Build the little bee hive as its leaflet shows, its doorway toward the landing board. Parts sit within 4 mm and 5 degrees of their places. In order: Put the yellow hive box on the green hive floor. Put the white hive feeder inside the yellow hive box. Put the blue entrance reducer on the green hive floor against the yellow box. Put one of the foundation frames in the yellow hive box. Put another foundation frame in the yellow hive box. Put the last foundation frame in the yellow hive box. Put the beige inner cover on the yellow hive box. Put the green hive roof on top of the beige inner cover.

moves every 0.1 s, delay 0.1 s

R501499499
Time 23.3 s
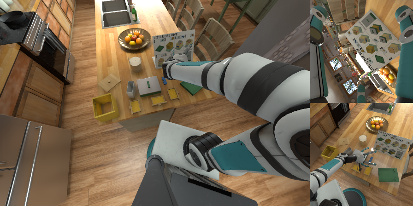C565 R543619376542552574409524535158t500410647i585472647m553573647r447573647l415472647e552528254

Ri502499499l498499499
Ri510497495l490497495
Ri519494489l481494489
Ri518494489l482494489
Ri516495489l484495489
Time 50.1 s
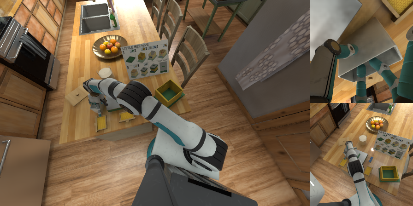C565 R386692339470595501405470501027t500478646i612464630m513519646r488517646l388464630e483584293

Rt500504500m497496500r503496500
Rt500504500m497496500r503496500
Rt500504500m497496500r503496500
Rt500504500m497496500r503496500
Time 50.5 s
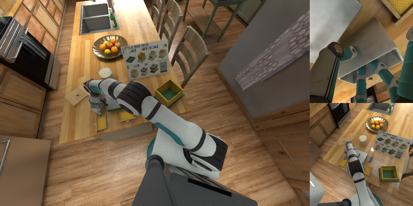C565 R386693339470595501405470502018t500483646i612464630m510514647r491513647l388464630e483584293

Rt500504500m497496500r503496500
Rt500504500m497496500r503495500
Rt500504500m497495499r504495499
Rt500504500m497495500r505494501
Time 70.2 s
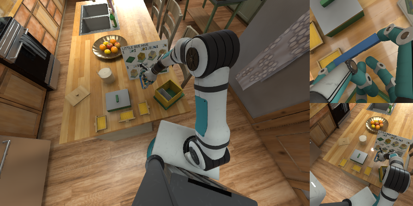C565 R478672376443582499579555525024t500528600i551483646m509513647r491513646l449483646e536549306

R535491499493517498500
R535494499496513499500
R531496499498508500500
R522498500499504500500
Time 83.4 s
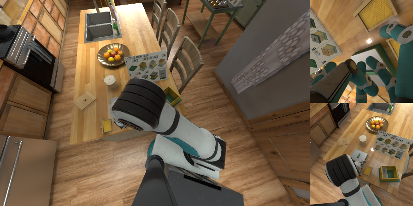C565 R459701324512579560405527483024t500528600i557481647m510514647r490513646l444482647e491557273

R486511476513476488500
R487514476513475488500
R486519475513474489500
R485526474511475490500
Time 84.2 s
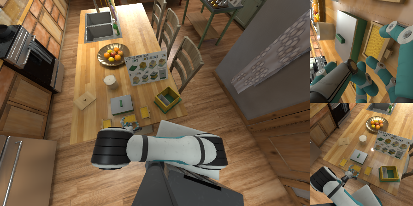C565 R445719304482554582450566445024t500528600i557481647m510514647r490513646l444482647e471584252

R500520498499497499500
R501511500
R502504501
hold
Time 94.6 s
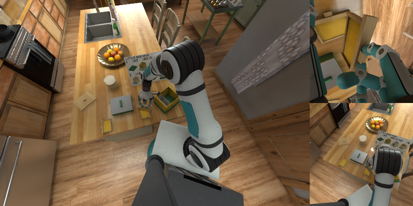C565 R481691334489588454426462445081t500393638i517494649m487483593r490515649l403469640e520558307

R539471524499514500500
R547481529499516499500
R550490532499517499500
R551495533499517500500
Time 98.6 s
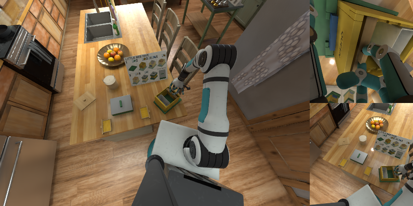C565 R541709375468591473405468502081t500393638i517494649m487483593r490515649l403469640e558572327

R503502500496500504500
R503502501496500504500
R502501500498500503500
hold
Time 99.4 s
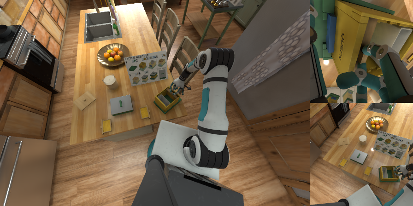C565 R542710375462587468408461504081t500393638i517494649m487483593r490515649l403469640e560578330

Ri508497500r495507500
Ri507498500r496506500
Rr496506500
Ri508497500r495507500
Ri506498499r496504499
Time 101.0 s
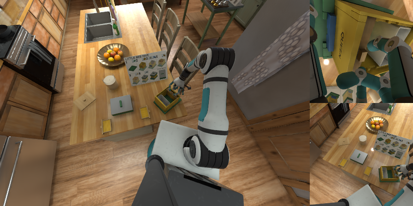C565 R542708375462587468408461504090t500393638i529490647m487483593r482525647l403469640e560577329

R501472498
R500471498
R500475499
R501481499
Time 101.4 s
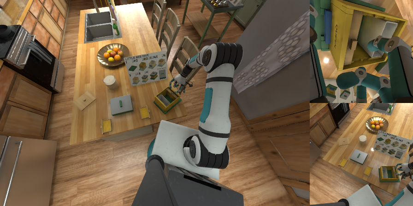C565 R542697375462587468408461504090t500393638i529490647m487483593r482525647l403469640e560569325

R501487499
R501492499
R501496498
hold
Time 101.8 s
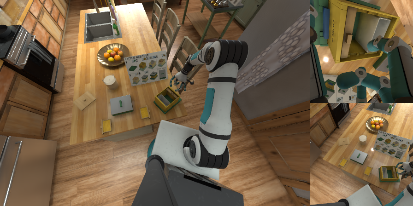C565 R542691375462587468408461504090t500393638i529490647m487483593r482525647l403469640e560566322

hold
hold
B499502500
B496506500
B493511500
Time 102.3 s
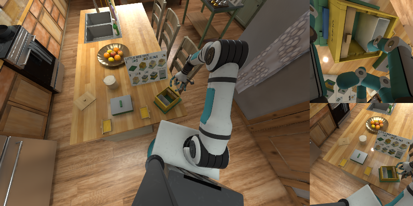C565 R542691375462587468408461504090t500393638i529490647m487483593r482525647l403469640e559565322

B491515500
B489519500
B486523500
R500499499 B483527500
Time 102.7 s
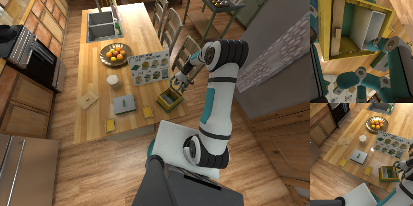C565 R542691375462587468408461504090t500393638i529490647m487483593r482525647l403469640e561565323

B481531500
B480534500
B478536500
B476539500
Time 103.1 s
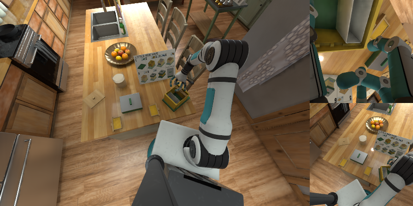C565 R542691375462587468408461504090t500393638i529490647m487483593r482525647l403469640e562565323

B475541500
B474543501
B473545501
B472546500
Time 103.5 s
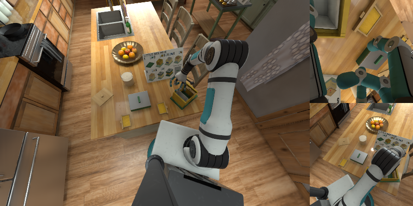C565 R542691375462587468408461504090t500393638i529490647m487483593r482525647l403469640e562565323

B471547500
B471547500
B472547500
B472547500
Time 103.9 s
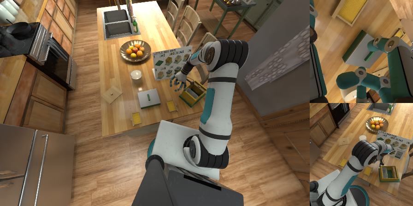C565 R542691375462587468408461504090t500393638i529490647m487483593r482525647l403469640e563565323

B472546500
B473544500
B474543500
B475541500
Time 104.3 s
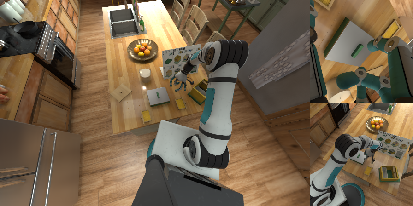C565 R542691375462587468408461504090t500393638i529490647m487483593r482525647l403469640e563565323

B477538500
B479535501
B481532501
B482529500
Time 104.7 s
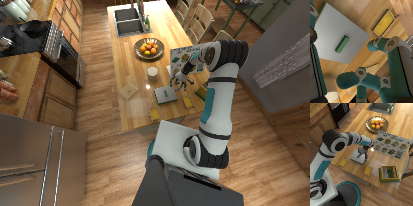C565 R542691375462587468408461504090t500393638i529490647m487483593r482525647l403469640e562565323

B484526500
B487522500
B490517500
B492513500
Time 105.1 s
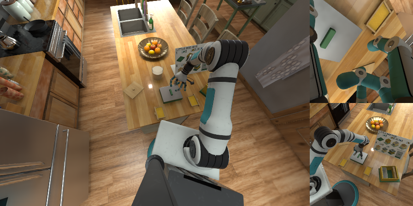C565 R542691375462587468408461504090t500393638i529490647m487483593r482525647l403469640e562565323

B494509500
B497505500
hold
hold
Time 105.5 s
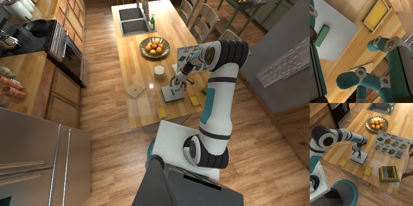C565 R542691375462587468408461504090t500393638i529490647m487483593r482525647l403469640e560565323

hold
hold
hold
R504494499501501500500
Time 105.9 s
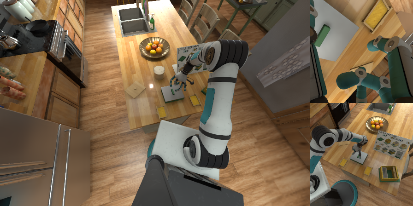C565 R542691375462587468408461504090t500393638i529490647m487483593r482525647l403469640e560565322

R510490501501504499500
R521491504500510497500
R530496506499517495500
R533498507498524493500
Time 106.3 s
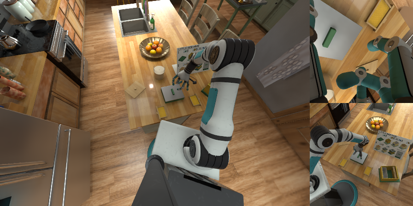C565 R548688377462588472408464515090t500393638i529490647m487483593r482525647l403469640e562563321

R530499505498528491500
R526500503498529490500
R524500501499529490500
R523501501499529491500
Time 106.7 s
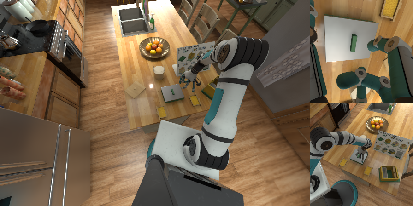C565 R561689380465592485419478554090t500393638i529490647m487483593r482525647l403469640e567561318

R523501500499530492500
R524501500500530493500
R524502499500530494500
R523503499499530495500
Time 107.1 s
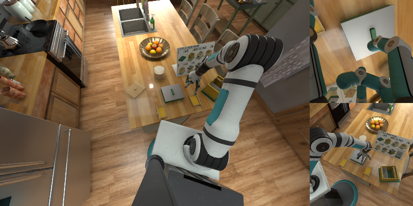C565 R571690381472596499450486585090t500393638i529490647m487483593r482525647l403469640e570557313

R523503498498531496500
R523504497498531497500
R524505497498530498500
R524506496497530499500
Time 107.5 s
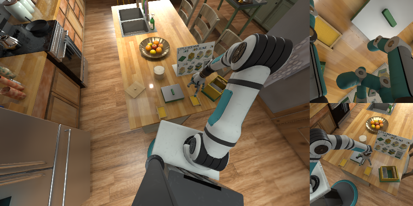C565 R582692381479597508494491599090t500393638i529490647m487483593r482525647l403469640e573555311

R523506496496531501500
R523507495495530502500
R523508495494530503500
R522509495493530503500
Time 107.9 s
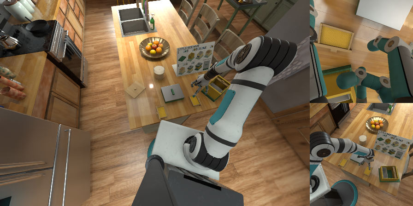C565 R592695380482598510540498592090t500393638i529490647m487483593r482525647l403469640e577557311

R521510494492529504500
R520511494491529505500
R520513494490529505500
R519514494489528505500
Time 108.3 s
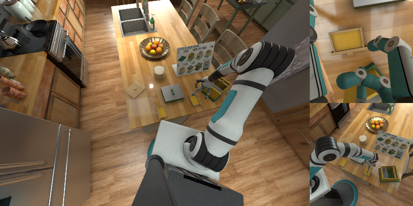C565 R601700378479598506576513563090t500393638i529490647m487483593r482525647l403469640e584562313

R518515494489528505500
R517516494488528505500
R516517493488527505500
R514519494488527505500
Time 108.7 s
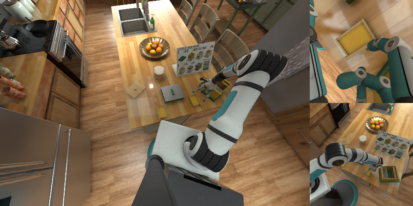C565 R609708376472596498594528522090t500393638i529490647m487483593r482525647l403469640e591571316

R513522494487527504500
R512526495487525502500
R510529495489522501500
R506529496492517501500
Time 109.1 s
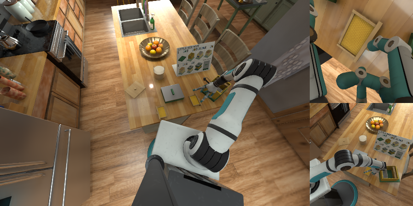C565 R614719374465593492592532478090t500393638i529490647m487483593r482525647l403469640e597584319

R504527497495511500500
R502520498497506500500
R500512499
R500505499
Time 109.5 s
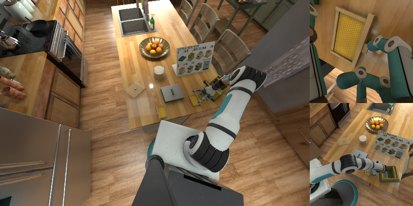C565 R616729373463592490587531461090t500393638i529490647m487483593r482525647l403469640e601595321

hold
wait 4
R499499499
hold
R499499499
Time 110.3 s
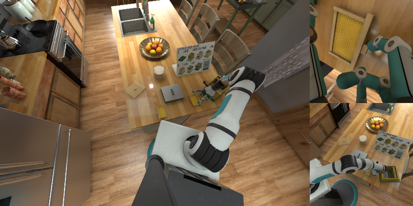C565 R616730373463592491587531462090t500393638i529490647m487483593r482525647l403469640e601596322

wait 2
Rt500513506l507502504
Rt500526512l513504506
Rt500526511l516505507
Rt500523506l517505506
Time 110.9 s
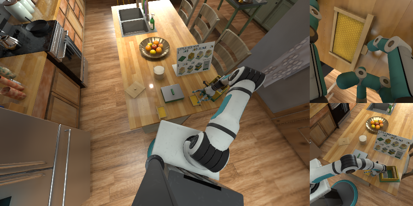C565 R616730373463592491587531462082t500405644i529490647m487483593r482525647l408470643e601596322

Rt500514502l517505505
Rt500512500l516505504
Rt500512499l513504502
Rt500512499l510503501
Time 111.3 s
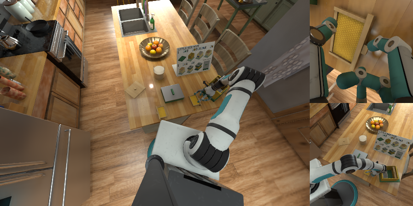C565 R616730373463592491587531462066t500428650i529490647m487483593r482525647l427476649e601596322

Rt500512498l507502500
Rt500510497l506502499
Rl506502499
Rl506502499
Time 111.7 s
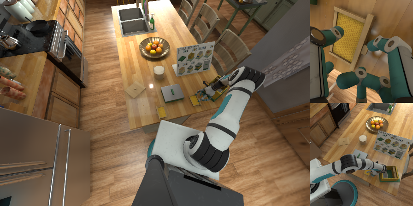C565 R616730373463592491587531462056t500443648i529490647m487483593r482525647l438480650e601596322

R499500499l506502499
R498504499l505502498
R496509498l505502498
R495515497l504502498
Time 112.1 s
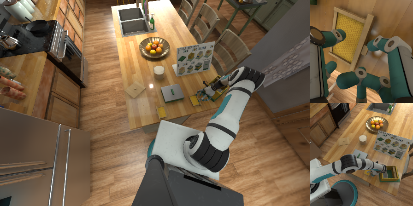C565 R615731373463592491587531462054t500447646i529490647m487483593r482525647l445482648e601597322

R496517498l503501499
R497514498
R498509498
hold
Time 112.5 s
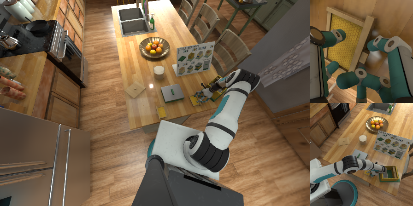C565 R613738372463592490587531462054t500447646i529490647m487483593r482525647l449484647e601602323

R500500499
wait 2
Ri493502501r504494501
hold
Ri493502501r504494501
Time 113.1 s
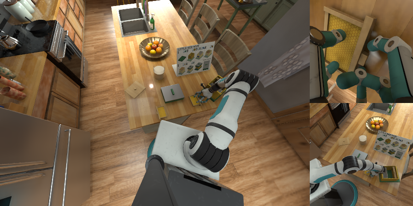C565 R613739372463592491587531462054t500447646i528491647m487483593r483524647l449484647e601603323

Ri493502500r504494500
Ri492503500r505493499
Ri492503499r505492498
hold
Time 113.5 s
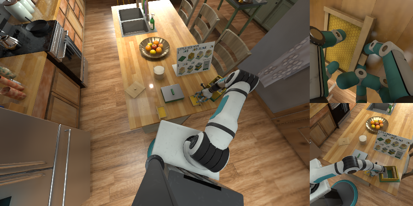C565 R613739372463592491587531462048t500447646i520493648m487483593r488517648l449484647e601603323

Ri490504496r506492497
Ri488505495r507492496
Ri488506494r508492496
Ri487508493r511491494
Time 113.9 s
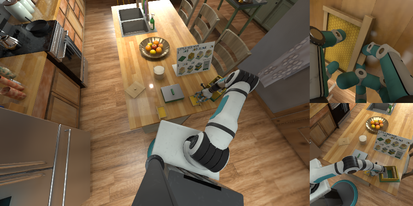C565 R613739372463592491587531462046t500447646i516493648m487483593r488514649l449484647e601603323

Ri487510492r513491493
Rr514491492
R500496499
R500491499
R500480501500501500500
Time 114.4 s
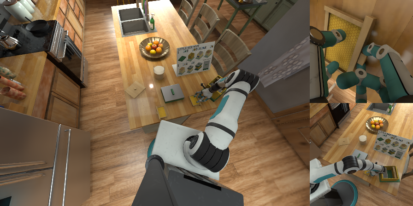C565 R613738372463592491587531462046t500447646i517494649m487483593r489515649l449484647e601602323

R500470504500502499500
R500461510500504497500i494502496r504493496
R500456519501506493500i492503495r506491494
R501460531503507485500i490503494r507489493
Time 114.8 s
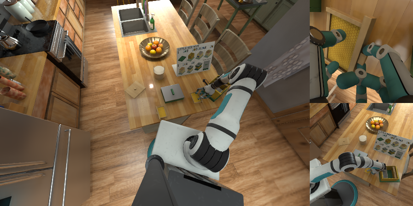C565 R614724376466594493586528458046t500447646i517494648m487483593r489515649l449484647e599592322

R501468538503507478500i487506492r510488492
R499478538503506475500i486508492r512489492
R499486535503504473500i487510492r514491492
R500492531503503473500
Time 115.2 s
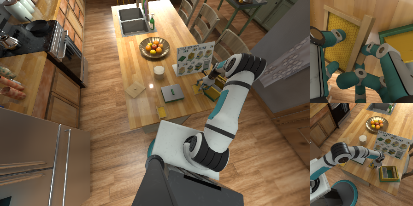C565 R615712392499600499587501450045t500447646i516492648m487483593r488512648l449484647e587580323

R500494528503502473500
R500497525502501473500
R500499523502501473500
R500500522502501472500
